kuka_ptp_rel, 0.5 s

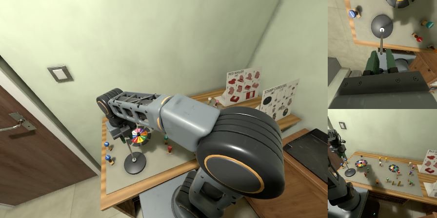R joints -33 -6 114 0 73 -165, 339 182 265, 0 0 -100, 30 -95 -1, 20. Torso joints 489. Base. Camera 18 136 674, 70 -27 -66, -37 -93 0

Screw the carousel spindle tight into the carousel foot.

PTP_REL {A1 -0.47, A2 2.39, A3 5.20, A4 -0.18, A5 -7.72, A6 0.51}
